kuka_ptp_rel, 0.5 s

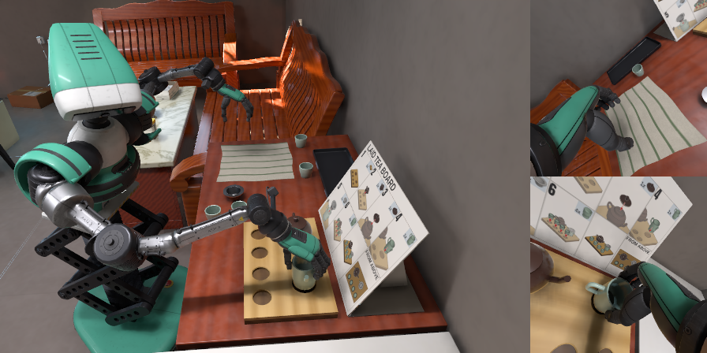R joints 86 28 -53 61 50 -69 19, 748 -200 91, 1 2 -100, 99 10 1, 58, tips 15 9 124, 21 82 125, 4 81 125, -12 75 122, -28 77 109. L joints 97 111 -57 135 87 -78 40, 395 390 212, 0 0 -100, -97 -23 0, 74, tips 15 -2 124, 21 -91 125, 3 -91 125, -12 -92 122, -27 -91 108. Torso joints 152. Base. Camera 833 -862 803, -22 81 -55, 97 23 -4

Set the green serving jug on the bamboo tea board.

R: PTP_REL {A1 -0.89, A2 0.68, A3 -1.93, A4 0.13, A5 0.69, A6 2.62, A7 0.84}
R: GRIP(42.8)
L: PTP_REL {A1 -0.07, A2 0.06, A3 -0.14, A4 0.05, A5 -0.09, A6 0.14, A7 0.02}
